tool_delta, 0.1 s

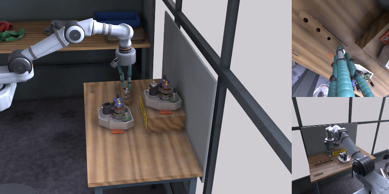R -77 910 1734, 4 100 9, 100 -5 5, 26. Base. Camera 1020, 1 49 87, 100 -2 0

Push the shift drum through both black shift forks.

R500500513
